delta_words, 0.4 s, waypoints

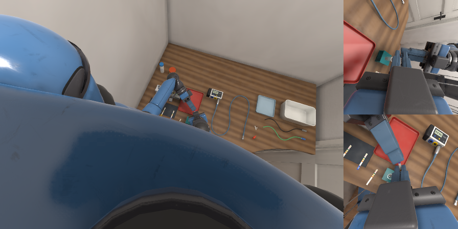R 154 769 255, 6 79 61, 93 -26 25, 6. L 138 758 291, 58 47 -66, -6 -79 -61, 8. Camera 897, 0 95 31, 100 0 0

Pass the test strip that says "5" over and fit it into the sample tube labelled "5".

R right 0 open 14 L right 0 tipaway 0 close 8
